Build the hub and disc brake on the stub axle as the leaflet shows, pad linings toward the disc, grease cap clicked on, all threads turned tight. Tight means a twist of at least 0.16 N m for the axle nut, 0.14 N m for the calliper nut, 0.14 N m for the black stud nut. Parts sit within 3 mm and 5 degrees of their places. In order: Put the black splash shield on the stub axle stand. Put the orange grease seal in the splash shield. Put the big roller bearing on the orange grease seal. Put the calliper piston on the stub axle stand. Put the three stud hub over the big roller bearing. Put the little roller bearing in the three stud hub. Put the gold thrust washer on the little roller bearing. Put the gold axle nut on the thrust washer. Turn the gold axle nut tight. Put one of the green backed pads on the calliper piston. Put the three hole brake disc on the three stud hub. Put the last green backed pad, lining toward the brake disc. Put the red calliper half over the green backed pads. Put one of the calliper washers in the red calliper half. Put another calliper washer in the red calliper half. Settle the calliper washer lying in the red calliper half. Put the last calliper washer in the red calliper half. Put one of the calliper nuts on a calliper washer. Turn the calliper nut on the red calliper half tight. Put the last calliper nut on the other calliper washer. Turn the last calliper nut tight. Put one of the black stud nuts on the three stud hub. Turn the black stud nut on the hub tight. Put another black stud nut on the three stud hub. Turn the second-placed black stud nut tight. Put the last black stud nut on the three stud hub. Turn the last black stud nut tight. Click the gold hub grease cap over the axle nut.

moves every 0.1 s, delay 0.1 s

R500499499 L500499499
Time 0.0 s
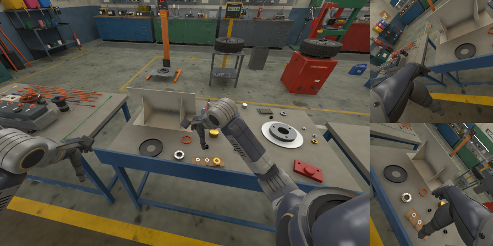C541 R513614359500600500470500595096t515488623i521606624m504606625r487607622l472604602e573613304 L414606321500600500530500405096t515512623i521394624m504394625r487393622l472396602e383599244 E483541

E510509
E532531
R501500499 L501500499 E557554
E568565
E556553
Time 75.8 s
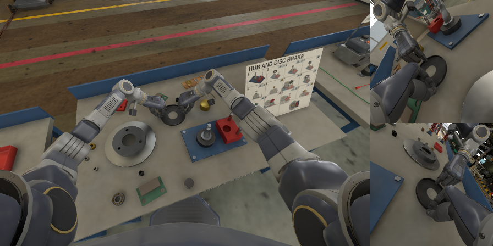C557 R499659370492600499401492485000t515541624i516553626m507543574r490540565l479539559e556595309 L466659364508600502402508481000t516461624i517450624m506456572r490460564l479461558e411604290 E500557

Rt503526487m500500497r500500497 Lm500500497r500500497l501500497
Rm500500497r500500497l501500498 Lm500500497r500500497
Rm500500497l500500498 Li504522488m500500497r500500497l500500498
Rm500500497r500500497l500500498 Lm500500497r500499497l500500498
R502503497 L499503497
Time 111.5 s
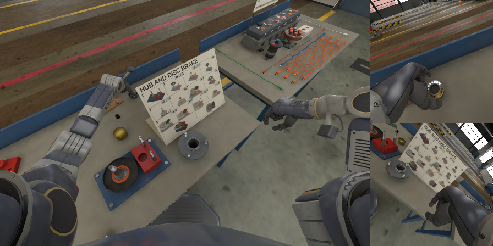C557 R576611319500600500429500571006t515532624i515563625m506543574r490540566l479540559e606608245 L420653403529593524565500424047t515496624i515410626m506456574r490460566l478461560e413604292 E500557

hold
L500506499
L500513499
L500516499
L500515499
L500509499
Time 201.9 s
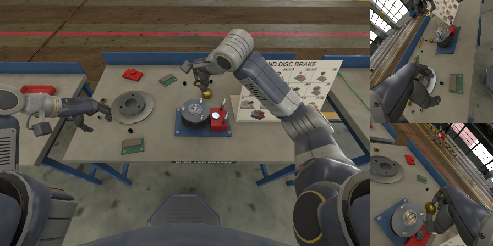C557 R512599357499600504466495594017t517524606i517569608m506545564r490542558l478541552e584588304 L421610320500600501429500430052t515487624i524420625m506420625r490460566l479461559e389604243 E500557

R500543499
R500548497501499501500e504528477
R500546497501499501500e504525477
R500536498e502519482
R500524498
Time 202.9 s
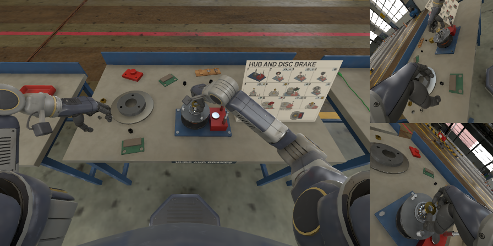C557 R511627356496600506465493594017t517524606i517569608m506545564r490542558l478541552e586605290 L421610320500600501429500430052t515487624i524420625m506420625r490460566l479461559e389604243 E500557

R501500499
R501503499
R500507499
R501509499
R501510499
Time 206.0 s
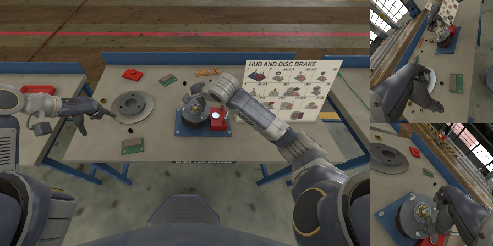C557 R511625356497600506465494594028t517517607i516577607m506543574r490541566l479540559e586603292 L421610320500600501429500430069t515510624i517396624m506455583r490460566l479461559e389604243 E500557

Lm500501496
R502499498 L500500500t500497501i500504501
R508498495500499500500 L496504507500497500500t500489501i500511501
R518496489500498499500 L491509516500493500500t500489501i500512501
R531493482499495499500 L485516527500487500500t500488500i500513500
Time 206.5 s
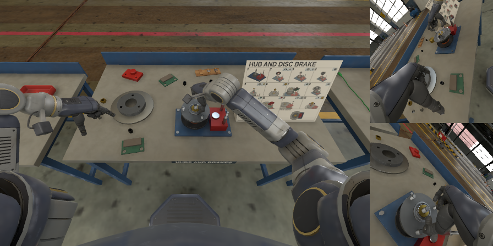C557 R513625355497600506465494593028t517517607i516577607m506543574r490541566l479540559e587604291 L421611321500600500430500428064t515508624i515400625m506456574r490460566l479461559e389604243 E500557

R542490476499493500500 L479522538500481500500t500489500i500513500
R550489471499491500500e532501459 L474526546500474501500t500488500i500513500
R554488468499488499500 L471529549501469501500t500487500i500513500
R556488468498487499500 L471529550501467500500t500489500i500505500e505503520
R556488467498487499500 L471529549501466500500t500492500i500505500e505500524
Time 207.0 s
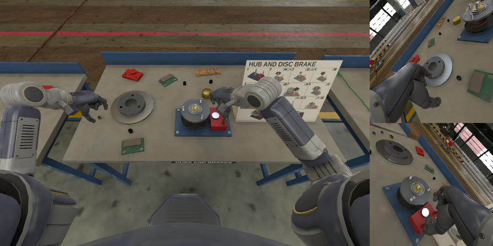C557 R535620342498600504452495587028t517517607i516577607m506543574r490541566l479540559e602605272 L408624342500600500463500407034t515488625i515421625m506456574r490460566l479461559e391607251 E500557

R556487467498487498500 L471528549501466501500t500492499i501512499m500500499r500499499e506499529
R556487468498488499500 L471528549501466501500t500501500i500503500m501500500r500499500
R553489470498489499500 L470528551501466501500t501490498i501509498m500500499
R547490474498491499500 L470529551501467501500t500501500i499496500m500500501
R535492480498494499500 L472527548501471501500
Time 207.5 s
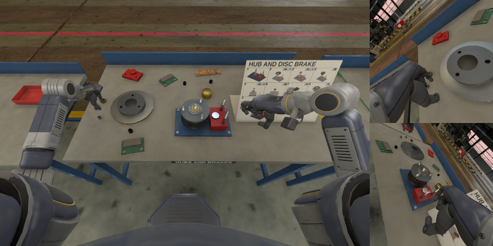C557 R564613326499600502434498575028t517517607i516577607m506543574r490541566l479540559e610603247 L392640370501600499525499403020t515479624i516430625m507457574r490459566l479461559e394605268 E500557

R523494486499496500500 L475524544501476501500i499494501
R512497492 L480518533501484501500
L487511522501490501500
L493504511
L497500503502498501500
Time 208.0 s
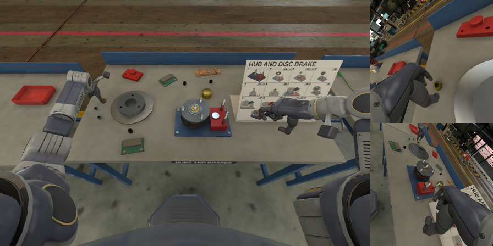C557 R576611319499600501429499570028t517517607i516577607m506543574r490541566l479540559e611602240 L380652389501600499558499419023t515480624i515426625m506457574r490459566l479461559e402597290 E500557

L499499499
hold
hold
hold
hold
R500500499
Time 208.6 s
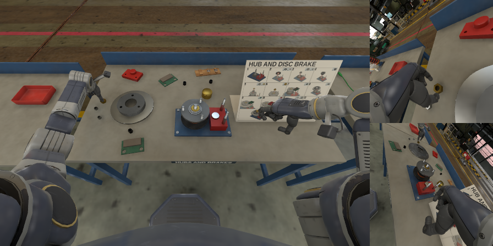C557 R575611320499600500429499570028t517517607i516577607m506543574r490541566l479540559e611602241 L379652391500600500560500420024t515480624i515426625m506457574r490459566l479461559e403596290 E500557

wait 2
L500506498
L500513498
L500516498
L500514499
L500508499
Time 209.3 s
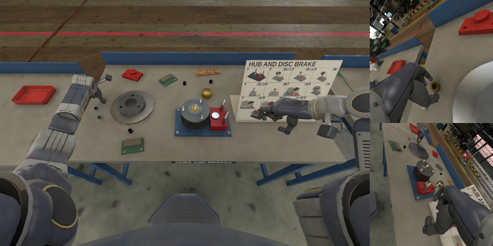C557 R575611320499600500429499570028t517517607i516577607m506543574r490541566l479540559e611602241 L379658390500600500560500420024t515480624i515426625m506457574r490459566l479461559e404597291 E500557

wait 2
L500499499
hold
Lt500495500i500504500
hold
Li500504500
Lt500496500i500504500
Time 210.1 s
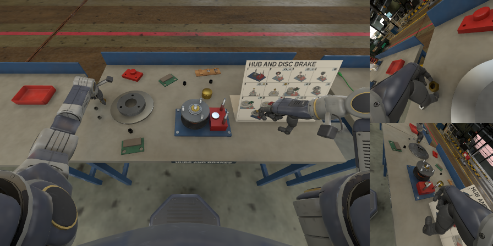C557 R575611320499600500429499570028t517517607i516577607m506543574r490541566l479540559e611602241 L379659391500600500560500420019t515477624i515429625m506457574r490459566l479461559e405598291 E500557

Li500504500
Lt500497500i500504500
Lt500497500i500504500
Lt500496500i500499500
Lt500496499i500505499m500500499
Lt501490497i502512497m500500497r500500497l500500498
Lt501485495i502518494
Li502516495m500500497l501500497
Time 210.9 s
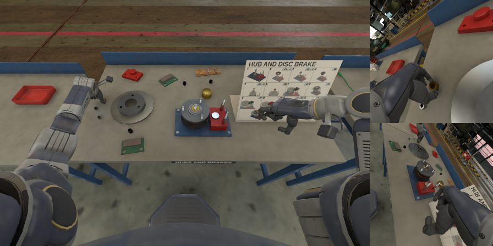C557 R575611320499600500429499570028t517517607i516577607m506543574r490541566l479540559e611602241 L379659391500600500560500420011t515472624i515434625m506457573r491459565l479461559e405598291 E500557

Lt501484495i502516495m500500497r499500497
Lm500500497l501499498
Lm500500497r500500497l500500498
hold
Lm500500497r500499497l500500498
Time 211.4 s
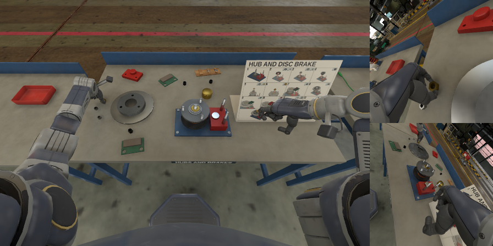C557 R575611320499600500429499570028t517517607i516577607m506543574r490541566l479540559e611602241 L379659391500600500560500420011t515471624i515435625m507456568r490460560l479461555e405598291 E500557

L502494498500502500500e495496500
L505486497500505500500m500500497r500499497l500499498e492497496
L515478495500508500500
R500500499 L531475490500511500500
L545475487500512500500m500499498r499499499l500499499
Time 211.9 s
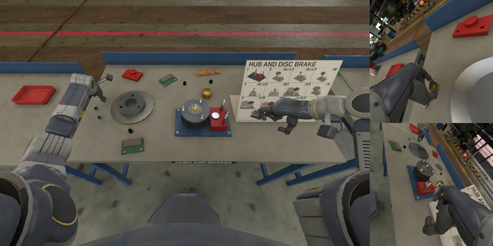C557 R576611320499600500429499570028t517517607i516577607m506543574r490541566l479540559e611602240 L384653389500600500552501415011t515471624i515435625m507456564r490458557l479460552e402598288 E500557

L555477484499513500500
L560479483499515500500e500510489
L561481482500517499500e500507492
L562483482500518499500e502506495
L562483482499519500500e504504500
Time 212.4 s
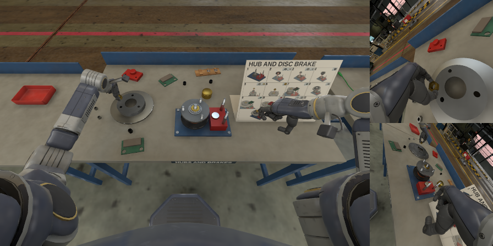C557 R575611320499600500429499570028t517517607i516577607m506543574r490541566l479540559e611602241 L414641381500600501527501404011t515471624i515435625m507455562r490458556l478459551e401604281 E500557

L562483482499520500500e505501504
L561482482499521499500e505499507
L562482482500521499500e506497510
L561482483500520499500e507495514
L561481483500520500500e510493518
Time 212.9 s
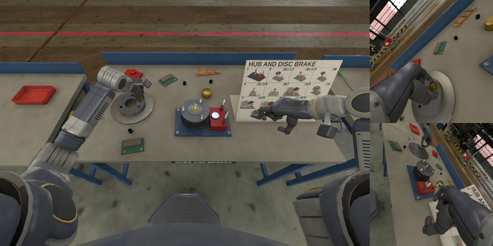C557 R575611320499600500429499570028t517517607i516577607m506543574r490541566l479540559e611602241 L448632372500600501489500401011t515471624i515435625m507455562r490458556l478459551e403605282 E500557

L561481483500520500500e512492521
L560482482499519500500e515490523
L560482482499518499500e517489524
L560482482500517499500e521488525
L560483483500515499500e525487526
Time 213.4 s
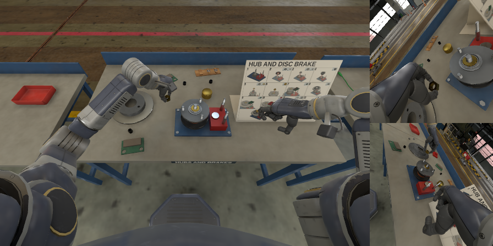C557 R575611320499600500429499570028t517517607i516577607m506543574r490541566l479540559e611602241 L481622363500600500455500411011t515471624i515435625m507455562r490458556l478459551e410600294 E500557

L558486483500513500500e528488524
L554492484500512500500e530490520
L542501487500510499500e523495512
L524510492500506499500
L509511496
